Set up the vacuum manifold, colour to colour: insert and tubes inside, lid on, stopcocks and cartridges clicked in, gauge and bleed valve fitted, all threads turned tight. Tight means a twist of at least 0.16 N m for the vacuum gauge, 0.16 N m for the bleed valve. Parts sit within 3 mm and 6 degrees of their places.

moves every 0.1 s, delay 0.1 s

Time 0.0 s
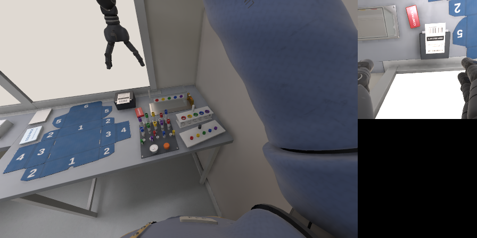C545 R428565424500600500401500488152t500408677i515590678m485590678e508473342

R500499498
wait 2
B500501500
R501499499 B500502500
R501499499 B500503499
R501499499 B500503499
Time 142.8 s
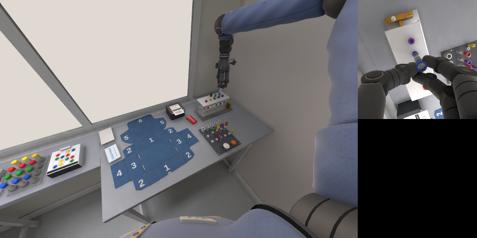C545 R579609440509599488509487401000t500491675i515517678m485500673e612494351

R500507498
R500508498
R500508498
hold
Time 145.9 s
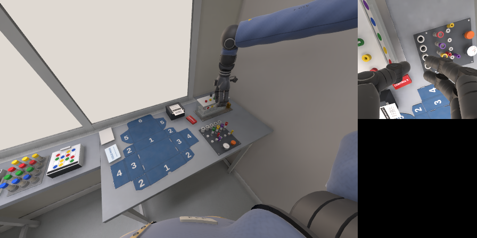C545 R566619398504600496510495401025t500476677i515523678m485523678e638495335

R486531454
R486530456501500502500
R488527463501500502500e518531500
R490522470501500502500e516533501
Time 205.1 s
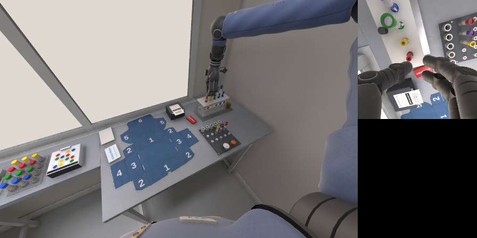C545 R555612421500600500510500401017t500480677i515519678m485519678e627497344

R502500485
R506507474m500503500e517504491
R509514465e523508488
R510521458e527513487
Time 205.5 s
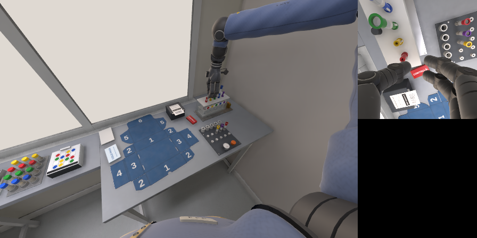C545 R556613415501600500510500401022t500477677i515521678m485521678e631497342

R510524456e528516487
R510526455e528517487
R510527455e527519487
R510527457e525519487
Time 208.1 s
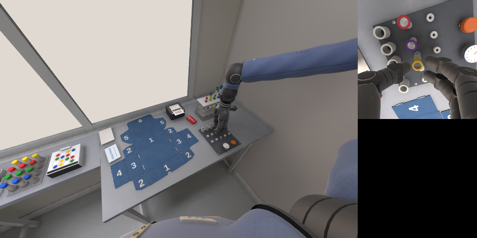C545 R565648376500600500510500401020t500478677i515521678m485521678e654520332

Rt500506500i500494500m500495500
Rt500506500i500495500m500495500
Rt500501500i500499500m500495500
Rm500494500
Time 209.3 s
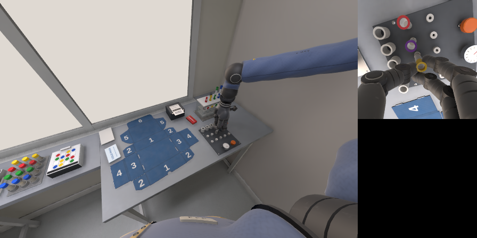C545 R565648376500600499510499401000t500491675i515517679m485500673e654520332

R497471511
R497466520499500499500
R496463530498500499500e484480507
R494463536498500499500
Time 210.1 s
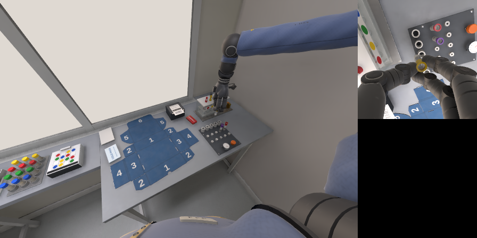C545 R564623397501600495510495401000t500491675i515517679m485500673e644507336

R494468541498500498500e460468514
R494470540e461475515
R494472540499500499500t500525486i500467484
R496477536498500499500
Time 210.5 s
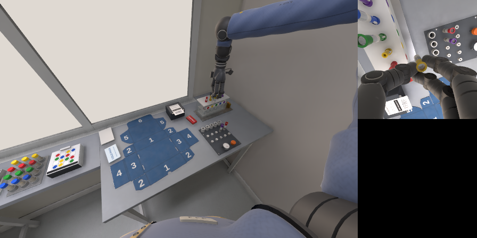C545 R562610415503600492510492401000t500491675i515517679m485500673e629495342

R496483531e463486514
R496489523500500498500e467484509
R497493515e476491507
R498497507t500522488i500469484m500489494
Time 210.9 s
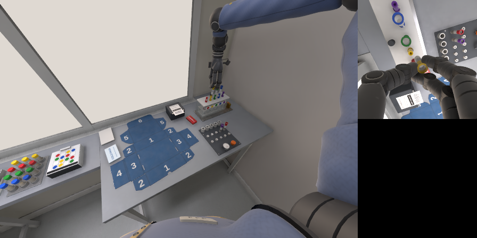C545 R561603428504599489510489401000t500492674i515516679m485499673e614489347

R500499501500499500500t500517492i500473487m500493497
Rt500512495i500477490m500497499
Rt500508497i500481491m500501500
Ri500481492m500501500
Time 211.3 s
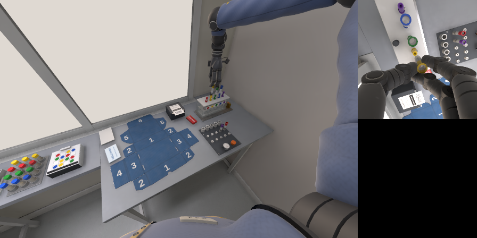C545 R561603431504599489510488401000t500491675i515516679m485499673e612488348

hold
R499499499
R501504501501501501500
R502509502501501502500
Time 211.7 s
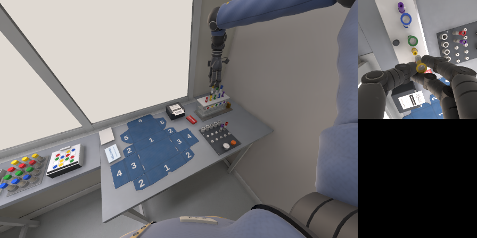C545 R561603431504599489510489401000t500490676i515516679m485499673e612488348

R502511501
R501510500500500501500
R499509499
R498506498
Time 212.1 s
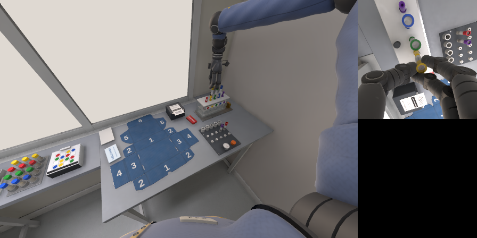C545 R562608432502599489510489401000t500490676i515516679m485499673e614491349

Rt500510496i500479491m500499500
Rt500513493i500477489m500496498
R500502499t500517492i500474488m500494497
Rt500519490i500472486m500492495
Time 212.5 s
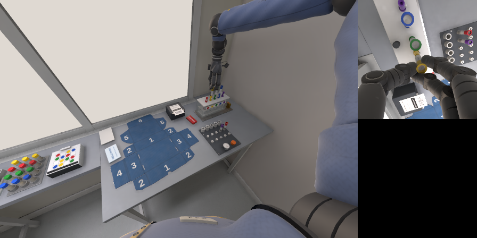C545 R562609432502599490510489401000t500491675i515516679m485499673e614492349

Rt500523487i500469484m500489494
R500503498t500525486i500468483m500489494
R500506498t500524487
R500507498
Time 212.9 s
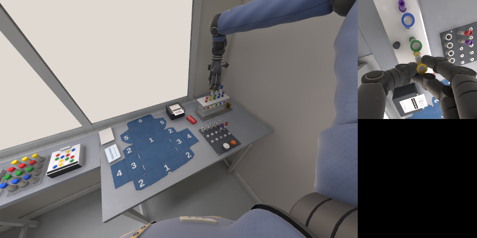C545 R562609432502599489510489401000t500491675i515516678m485497672e614493349

R499508498
hold
hold
R500502498
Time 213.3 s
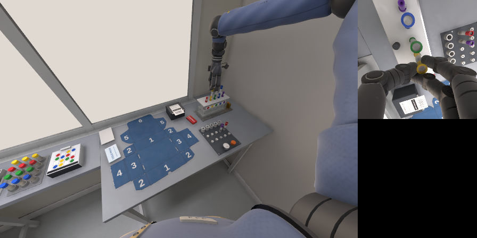C545 R562611432502599490510489401000t500491675i515515678m485497672e615493350

R500500498
hold
hold
R499499498t500512494i500483493m500495497
Rt500501500i500499500m500499500
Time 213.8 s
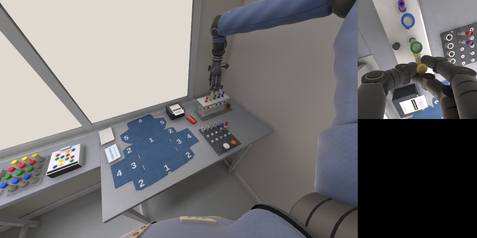C545 R562610432502599490510489401000t500491675i515515678m485496672e615493349

R498499497t500499500i500501500m500501500
R497499496t500498500i500502500m500503501
R497499495t500497499i500503499m500505500
R497498495t500492500i500507499m500515502
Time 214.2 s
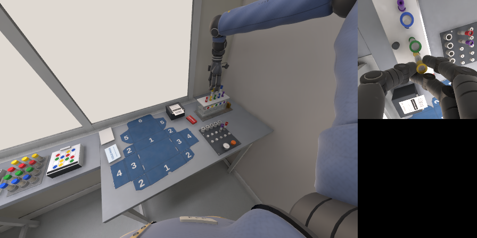C545 R562610431502599490510489401000t500489675i515518679m485497672e615493349

R498492496t500488501i500510499m500521505
R498483497i500507500m500519506
R499474496500501500500t500494501i500501500m500513504
R500471492500502500500i500497501e500487493
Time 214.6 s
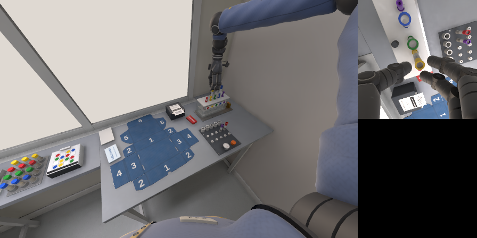C545 R561606430502599490510490401022t500478676i515527678m485517676e615492348

R504480480501505500500m500504501
R508492467502508500500
R512509456503510500500
R512521452503512500500e545516479
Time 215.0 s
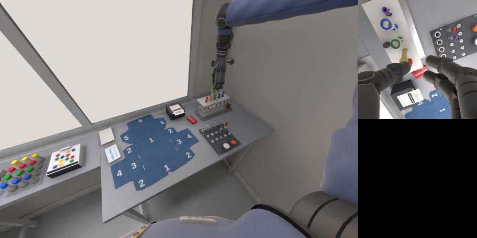C545 R564601421501600492501492400024t500476676i515524678m485522678e623488341

R511530452502512500500e542520481
R510532454502511500500e539523482
R509534456502511501500e536526483
R509536457502511500500e534526484
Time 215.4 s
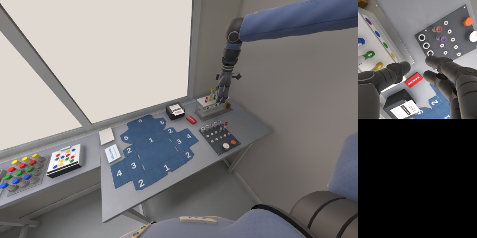C545 R568614401500600497484497401024t500476676i515524679m485522678e640495332

R510538459502510500500e529527487
R509539463501509500500e525526489
R507536470501507500500e518524493
R504531478501505500500e513521497
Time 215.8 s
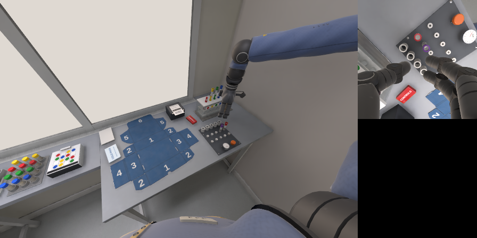C545 R572630386500600500470500405024t500476676i515524679m485522678e652505326

R502523486e510519499
R500514493500501500500e508517500
R500506497500501500500e505513500
R500501499
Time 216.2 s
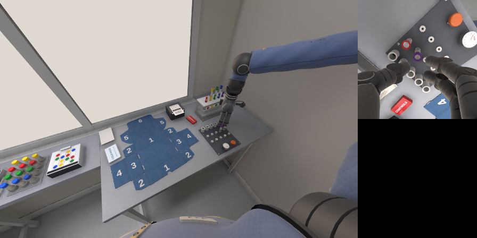C545 R573639381500600500467500406024t500476676i515524679m485522678e656512326

hold
hold
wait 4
R498499500
hold
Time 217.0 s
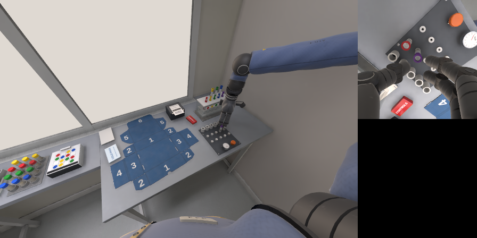C545 R573640381500600500466500406024t500476676i515524679m485522678e657513326

R499498499
hold
R499501498
R499506498
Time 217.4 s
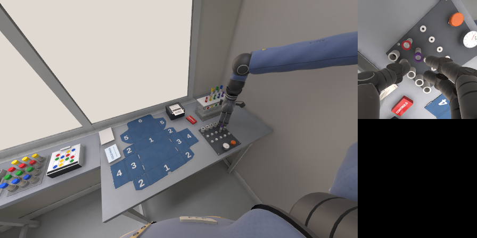C545 R573639381500600500466500406024t500476676i515524679m485522678e657513326

R500511498
R500515499
R499516499e505520503
R499512498e505521502
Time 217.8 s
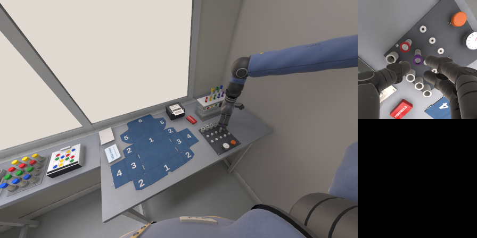C545 R573644381500600500466500406024t500476676i515524679m485522678e656516327

R499507498e504515501
hold
hold
hold
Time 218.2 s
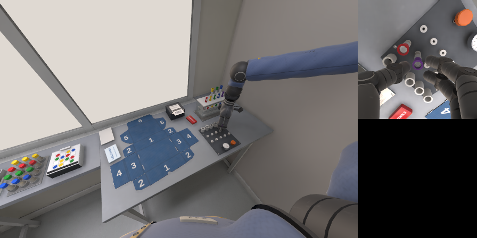C545 R573648381500600500466500406024t500476676i515524679m485522678e657521328

hold
Rt500504500i500494499m500496500
hold
Rt500504500i500494499m500496500
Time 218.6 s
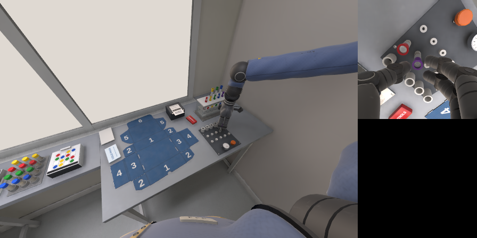C545 R573648381500600500466500406020t500478676i515521678m485521678e657521328

R499498499500499500500t500504500i500495500m500496500
Rt500504500i500496500m500496500
Rt500504500i500496500m500496500
Rt500504500i500499500m500496500
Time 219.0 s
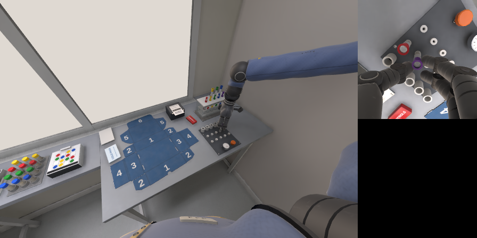C545 R573648381500600500467500405011t500483676i515516678m485516678e657521328

Rt500499500i500501500m500496500
Rm500495500
Rm500495500
Rm500495500
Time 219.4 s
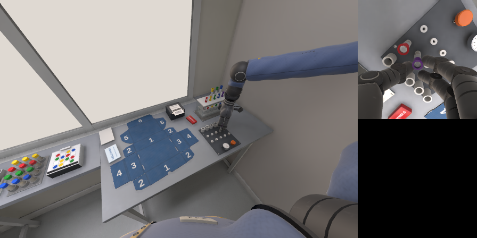C545 R573648381500600500467500405009t500482677i515516678m485511678e657521328

Rt500506498i500495498m500497498
Rt500519492i500485494m500489494
Rt500501500i500499500m500499500
Rt500510496i500489496m500493498
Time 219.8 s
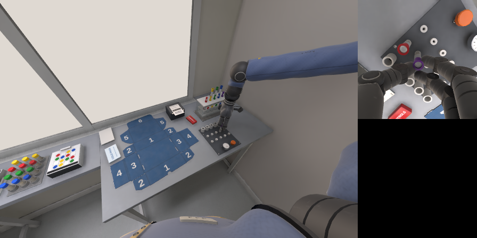C545 R573648381500600500467500405000t500487675i515516678m485503675e657521328

Rt500520490i500478491m500486494
Rt500527484i500474487m500481489
Rt500525485m500484491
R499495499t500523488i500473488m500486493
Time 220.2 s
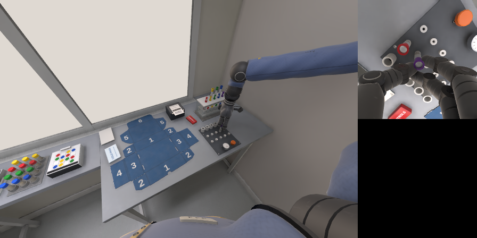C545 R573648381500600500467500406000t500489674i515516678m485498673e657521328

R499488499t500517492i500478491m500490496
R500476501500502500500t500512495i500482493m500494498
R500463504500505500500t500510496i500484494m500496498
R502454510500510500500t500509496i500486494m500497498e502483491
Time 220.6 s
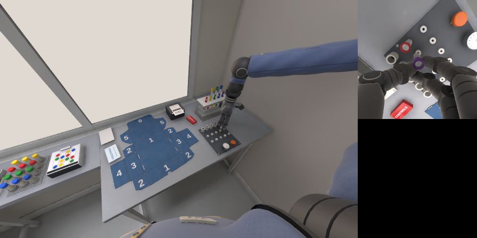C545 R573642381500600500465500406000t500488675i515515678m485498675e658520327

R504450517499516500500t500513494i500483493m500495497e498480494
R505450524498522500500t500516492i500481492m500492496e495480497
R506453529498526500500t500519490i500478490m500490494e491482501
R508456534498530500500t500522489i500476489m500488493e486474502
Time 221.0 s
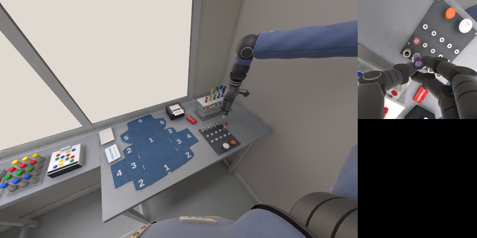C545 R576622390499600499443498418000t500488675i515515678m485498674e657511324

R509458537498533501500t500524487i500473487m500486492e484474504
R510460539498535501500t500525486i500472486m500485491e484478505
R510464540499537501500e481478507
R511468542499538501500e481483509
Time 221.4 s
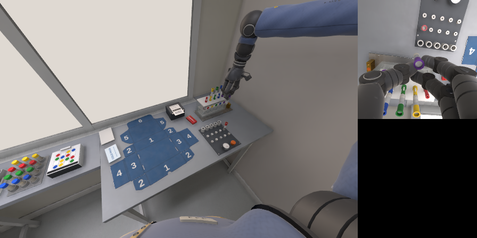C545 R580605406496600496411495455000t500489674i515515678m485497674e652501325

R511472542499538501500i500471486e483492512
R511478543500538501500e485501514
R511482543500538502500e486504516
R511489541500538502500e487508517
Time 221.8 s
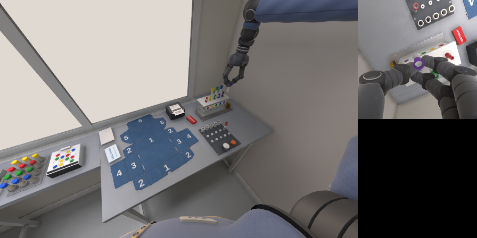C545 R586594424492600498401493510000t500489674i515515678m485497674e644496329

R511498541501538502500e488513518
R509510534501532501500e491518517
R505520524502523501500e496520514
R502523513502513500500
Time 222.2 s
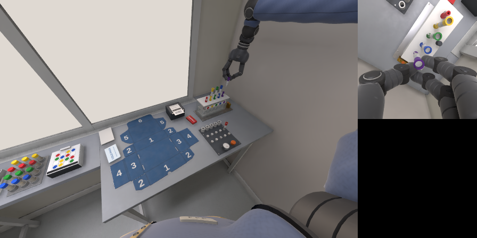C545 R590596441489599502418490556000t500489674i515515678m485497674e639499336

R501519504501505500500
R500510500501501500500t500522488i500473487m500487493
R499504498t500517492i500477489m500491495
Rt500512495i500481492m500495498
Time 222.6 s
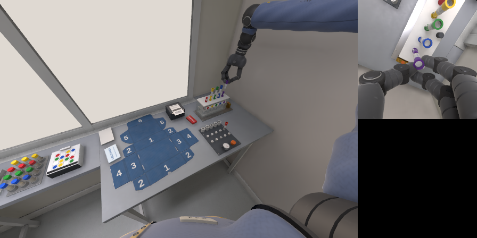C545 R591603443489599503423490563000t500489674i515515678m485497674e639504338

Rt500508497i500484493m500498499
hold
R498501500500500499500i500484494
R497506502499501497500
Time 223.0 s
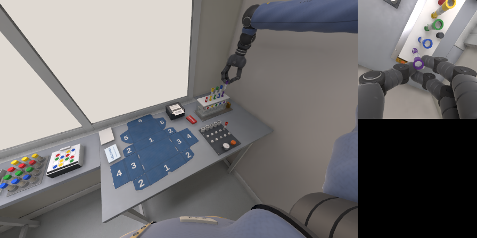C545 R591603443490599504423490563000t500488675i515515678m485498674e640505338

R497510502499501497500
R498511501
R499510499
R499507498
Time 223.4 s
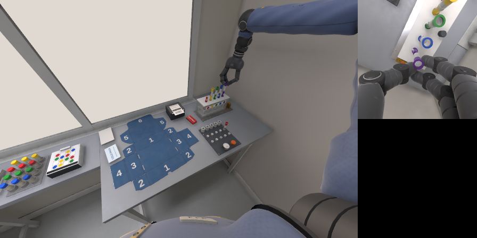C545 R591608444493600502423493564000t500488675i515515678m485498674e637506340

R499504497t500511496i500482493m500495498
Rt500514494i500480491m500492497
R499503499t500517492i500477490m500490495
Rt500520490i500475488m500488493
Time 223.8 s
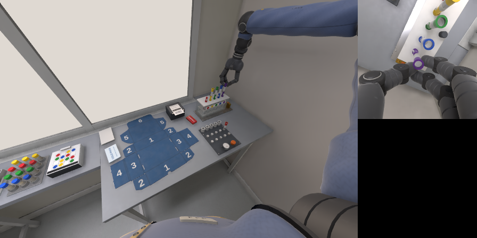C545 R591609445492600503423492563000t500488675i515515678m485498675e638507341

Rt500523488i500473487m500487492
R499501499499500499500t500525486i500471485m500485491
R499499499498500499500
R498499499498500499500
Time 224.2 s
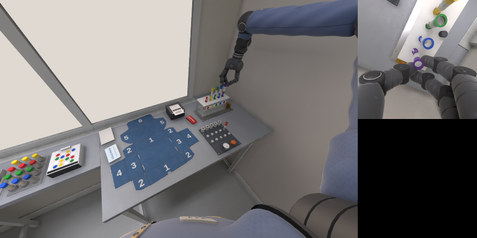C545 R591609445493600502423493564000t500489675i515515678m485497674e637507342

hold
R499501498499500500500
R500503498
R500504498
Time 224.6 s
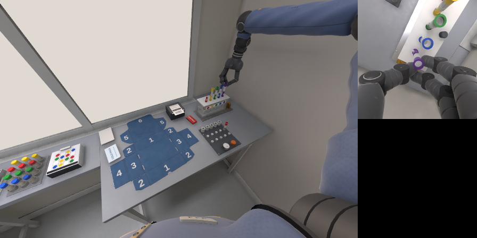C545 R591609445493600500423495564000t500489675i515515677m485497674e635506343

hold
hold
hold
R499505499
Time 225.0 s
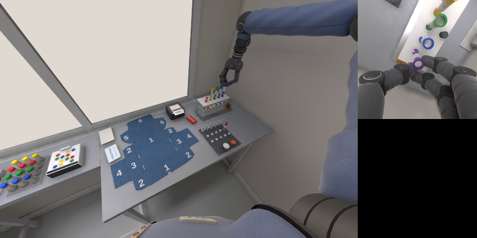C545 R591609445493600499423495564000t500489674i515515677m485497674e635507343

R499508499
R499509499e498504503
R500509499
R500509498
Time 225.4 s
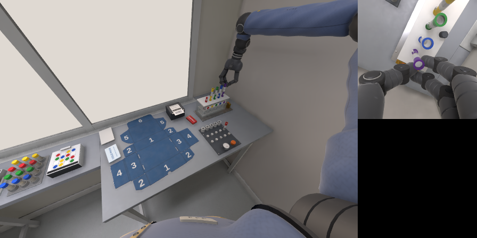C545 R591610445492600500423494564000t500489674i515515677m485497674e635507344

Rt500527485i500474488
R500506498
R500504498
hold
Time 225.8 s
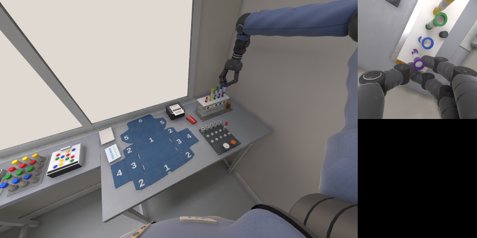C545 R591610446492600499423494564000t500490674i515515677m485497674e634507344

R500504497
hold
hold
R500501497t500520490i500480492m500489494
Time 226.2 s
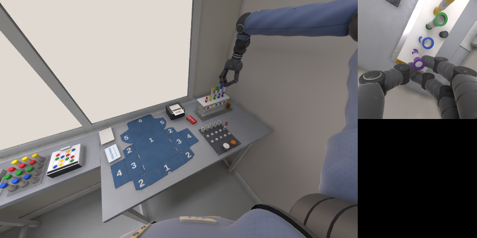C545 R591610445492600499423495564000t500490674i515515677m485497674e635507344

R501499496t500507497i500493498m500496498
Rt500499500i500501500m500501500
Rt500498500i500502500m500502500
Rt500497500i500502500m500503500
